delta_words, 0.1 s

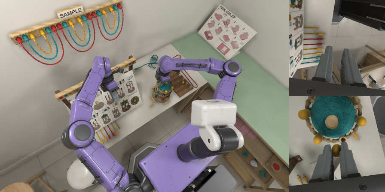R 187 884 544, 0 100 1, 37 1 -93, 16. L -88 783 367, 28 87 -41, 50 -50 -71, 19. Base. Camera 1096, 8 89 44, 100 -9 0

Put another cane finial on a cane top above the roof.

R down 1 near 15 tipaway 0 close 4 L down 1 B500500500
